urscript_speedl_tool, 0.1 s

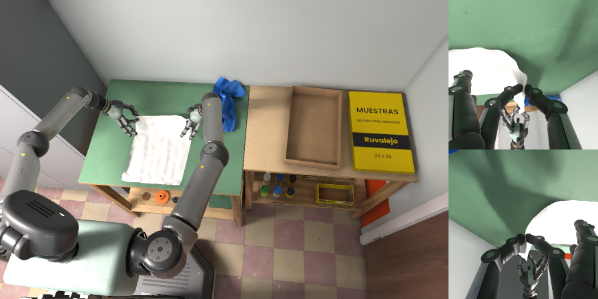R -255 1259 763, -59 79 18, -10 15 -98, 0, tips 0 -5 146, 23 88 140, 0 10 148, -23 88 140. L -519 1262 788, 61 79 6, 10 -15 98, 0, tips 0 8 146, 23 -88 140, 0 -7 149, -23 -88 140. Base. Camera 2150, -6 90 43, 100 6 0

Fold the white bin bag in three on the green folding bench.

speedl(in_tool([-0.025, 0.033, -0.027, -0.04, -0.04, 0.04]), a=5) # right
rq_move(254) # right
set_thumb([0.000, 0.000, 0.000]) # right
set_index([0.000, 0.000, 0.000]) # right
set_middle([0.000, 0.000, 0.000]) # right
set_ring([0.000, 0.000, 0.000]) # right
speedl(in_tool([-0.018, -0.033, -0.029, 0.03, -0.05, -0.03]), a=5) # left
rq_move(254) # left
set_thumb([0.000, 0.000, 0.000]) # left
set_index([0.000, 0.000, 0.000]) # left
set_middle([0.000, 0.000, 0.000]) # left
set_ring([0.000, 0.000, 0.000]) # left
set_base([0.000, 0.000, 0.00])
